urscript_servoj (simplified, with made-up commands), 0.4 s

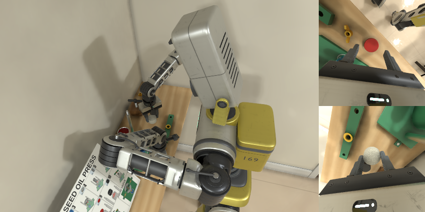R joints 82 58 -106 114 -104 71 -73, 378 -242 84, 0 0 -100, 74 68 0, 47. L joints 97 -3 -130 110 83 -50 141, 276 -21 48, 0 0 -100, -46 89 0, 72. Torso joints 467. Base. Camera 79 511 1049, 21 -64 -74, -97 -24 -7
right: servoj([1.4368, 1.0126, -1.8583, 1.9920, -1.8127, 1.2357, -1.2822])
right: rq_move(146)
left: servoj([1.6937, -0.0610, -2.2621, 1.9144, 1.4405, -0.8678, 2.4608])
left: rq_move(88)
set_torso([0.467])
set_base([0.000, 0.000, 0.0000])

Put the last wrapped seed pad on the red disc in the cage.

right: servoj([1.5908, 0.9197, -1.7767, 2.1244, -1.6615, 1.4031, -1.1024])
right: rq_move(157)
left: servoj([1.6912, -0.0619, -2.2641, 1.9126, 1.4381, -0.8665, 2.4616])
set_torso([0.468])
set_base([0.000, 0.000, 0.0002])
